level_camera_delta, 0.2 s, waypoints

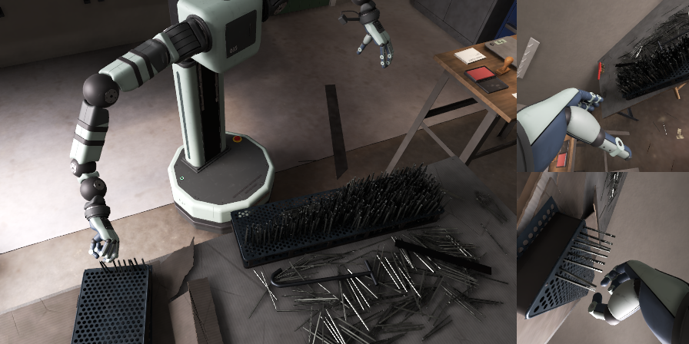R -394 1021 533, -31 55 -78, 89 -12 -44, 8, tips 15 25 91, 15 54 91, 5 37 62, -8 34 55. L 397 752 1134, 0 100 0, -73 0 68, 81, tips 13 10 103, 18 -89 104, 3 -89 105, -11 -90 102. Base. Camera 1161, 3 76 65, 100 -4 0

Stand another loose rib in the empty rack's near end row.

R500494500500500500500t500500500i500500500m500500500r500500501 L500500500500500500500 B500500500
